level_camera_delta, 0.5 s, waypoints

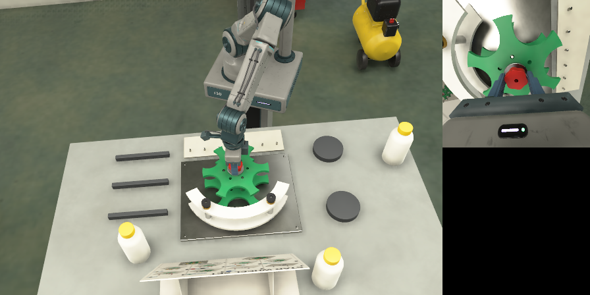R -28 1134 802, 1 100 0, 8 0 100, 46. Base. Camera 1259, -5 79 61, 100 7 0

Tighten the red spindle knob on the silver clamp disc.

R499500500501518500491
